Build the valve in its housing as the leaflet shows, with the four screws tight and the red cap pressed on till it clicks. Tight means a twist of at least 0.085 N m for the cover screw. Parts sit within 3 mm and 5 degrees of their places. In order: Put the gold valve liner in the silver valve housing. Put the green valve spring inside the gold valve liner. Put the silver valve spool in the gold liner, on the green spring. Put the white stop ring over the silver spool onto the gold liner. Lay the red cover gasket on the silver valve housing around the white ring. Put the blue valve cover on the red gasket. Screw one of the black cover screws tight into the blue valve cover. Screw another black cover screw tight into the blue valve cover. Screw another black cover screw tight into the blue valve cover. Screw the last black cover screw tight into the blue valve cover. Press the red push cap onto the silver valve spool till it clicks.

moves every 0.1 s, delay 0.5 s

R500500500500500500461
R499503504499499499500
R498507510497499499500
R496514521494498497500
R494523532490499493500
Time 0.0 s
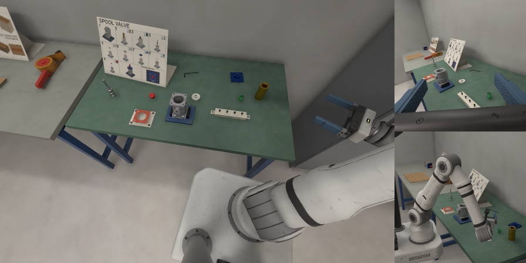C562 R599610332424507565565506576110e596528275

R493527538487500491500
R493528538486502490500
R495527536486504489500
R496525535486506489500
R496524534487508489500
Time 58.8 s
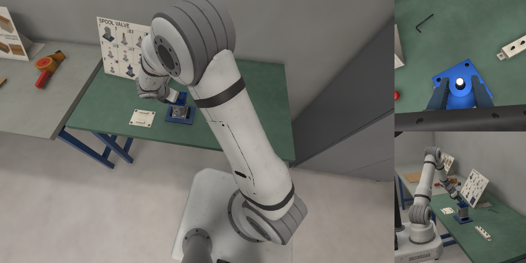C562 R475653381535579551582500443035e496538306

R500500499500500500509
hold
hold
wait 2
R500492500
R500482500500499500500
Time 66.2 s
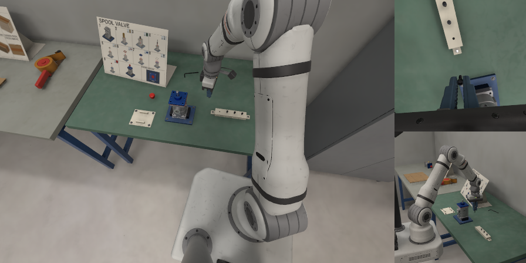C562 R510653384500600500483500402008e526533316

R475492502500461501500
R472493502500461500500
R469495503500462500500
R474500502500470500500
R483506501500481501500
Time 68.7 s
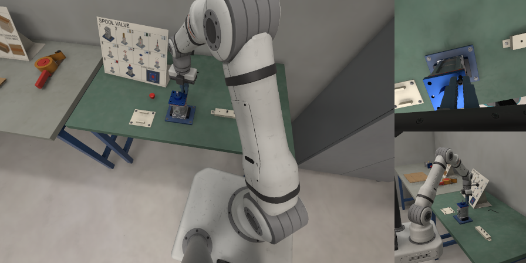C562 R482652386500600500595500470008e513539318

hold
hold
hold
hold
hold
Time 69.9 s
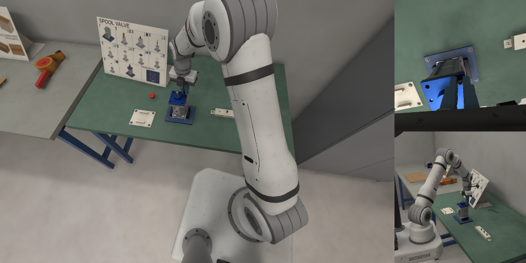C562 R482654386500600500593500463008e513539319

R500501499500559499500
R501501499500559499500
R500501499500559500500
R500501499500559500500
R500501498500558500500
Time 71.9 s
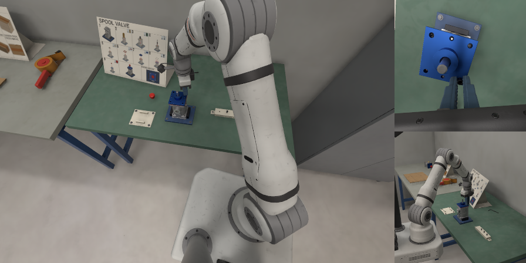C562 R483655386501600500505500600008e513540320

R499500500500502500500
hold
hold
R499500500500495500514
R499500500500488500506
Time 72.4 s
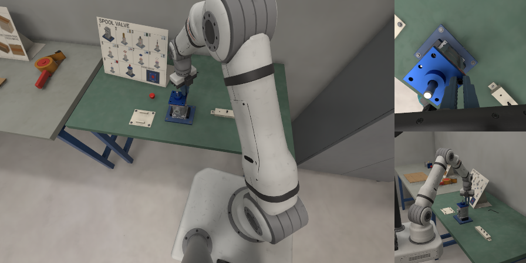C562 R483655386500600500578500562008e513540319

R499500500500472501500
R499500500500457501500
R500500500500447500500
R500499500500442500500
R500499500499441500500
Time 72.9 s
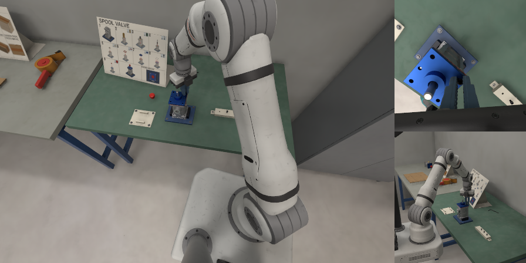C562 R483655386500600500576500565008e513540319

R500500500499441500500
R500500500500440501500
R500499500500440501500
R500499500500441500500
R500500500499441500500
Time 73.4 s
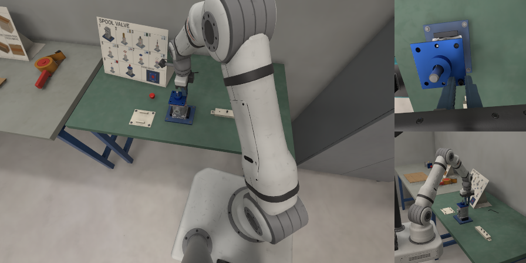C562 R482654386500600500497500600014e513539319

R500500500499440500500
R500500500500440500500
R500499500500441500500
R500499500500441500500
R500499500499440500500
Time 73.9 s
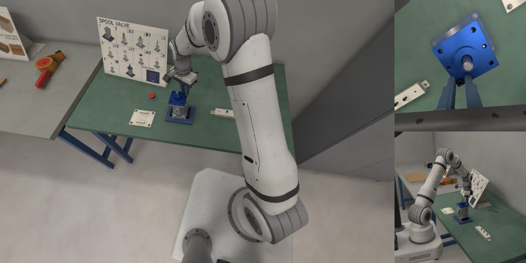C562 R482654386500600501414500551014e513539319

R500500500499440500500
R500500500500441501500
R500500500500441501500
R500499499500441500500
R500500500500440500500
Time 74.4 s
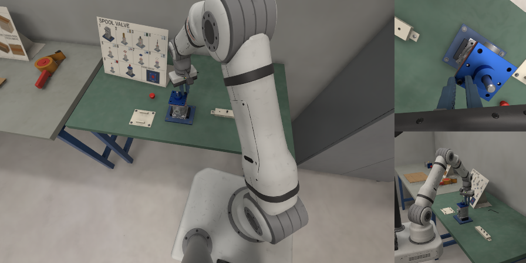C562 R482654386500600501423500436014e513539319

R500500500500440500500
R500499500500441500500
R500499500500441500500
R500499500500440500500
R500500500499440500500
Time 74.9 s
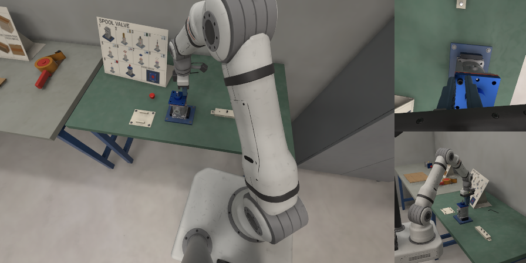C562 R482654386500600500523501403014e513539319

R500500499499445500500
R500500499500466501500
R500499500500488501500
R501499500500498500500
R500500500
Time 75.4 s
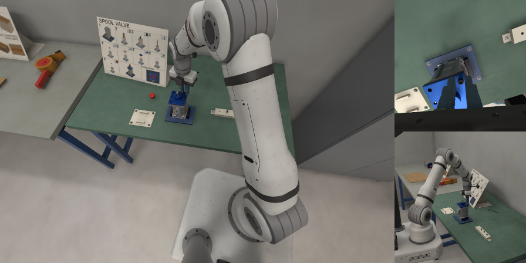C562 R482654386500600500598500479014e513539319

R500500500500501500485
R500500500500505500500
R500500500500511500500
R499500500500527500500
R499500500500543500500
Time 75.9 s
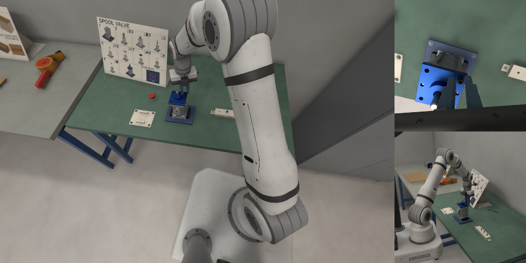C562 R483654386500600500598500521014e513539319

R499500500500551500500
R499500500500553499500
R500500500500554499500
R500500500501555500500
R500500500501555500500
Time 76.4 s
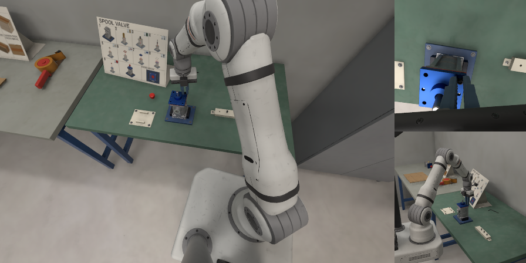C562 R482654386500600500600500491009e513539319

R500500500500554500500
R500500500500554500500
R500500500500554499500
R500500500500554499500
R500500499500554500500
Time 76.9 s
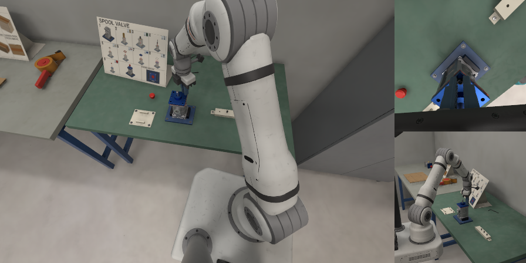C562 R483654386499600501546501411009e513539319

R500500499500554500500
R500500499500554500500
R500501499500554500500
R500501499500554500500
R500501499500554500500
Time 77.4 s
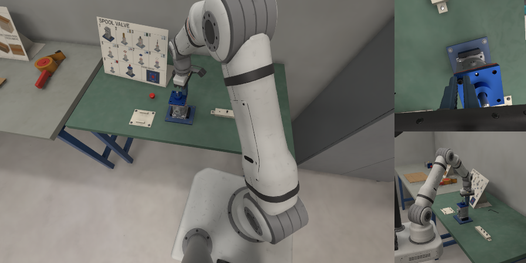C562 R483654386500600500449500414009e513539319

R499501499500554500500
R499501499500554499500
R499501499500550500500
R499501499500532500500
hold
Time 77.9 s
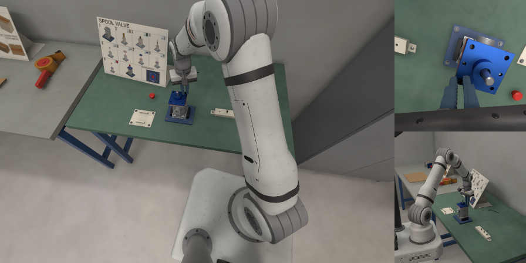C562 R483654386500600500400500498009e513539319

hold
hold
R499501499500523500500
R499501499500547500500
R499501499500555500500
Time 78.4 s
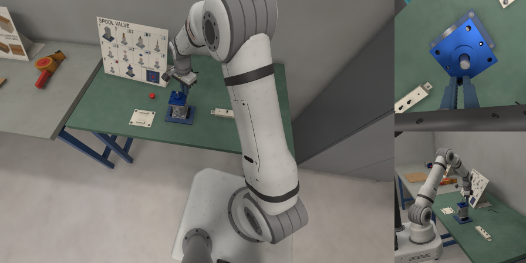C562 R482654386500600500429500570009e513539319

R499501499500556500500
R499501499500557500500
R499501499500556500500
R499501499500556500500
R499501499501553500500
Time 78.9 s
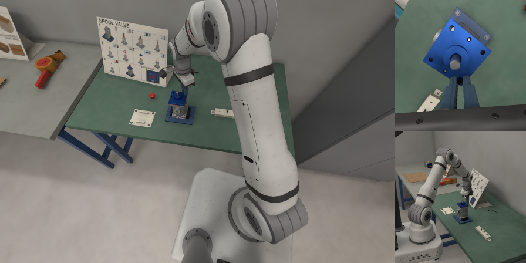C562 R483654386500600500466500594009e513539319

R499501500500533500500
R499501500500512500500
hold
hold
R499501500500495500514
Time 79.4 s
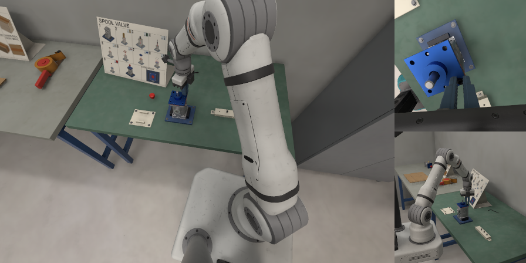C562 R483654386500600500565500576009e513539319

R499501500500487500506
R499501500500472500500
R500500500500457501500
R500499500500447501500
R500499500500442500500
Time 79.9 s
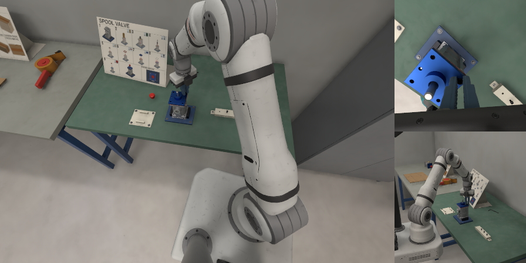C562 R483654386500600500578500562009e513539319

R500500500500441500500
R500500500499441500500
R501499500499440500500
R500500500500440500500
R500500499500441501500
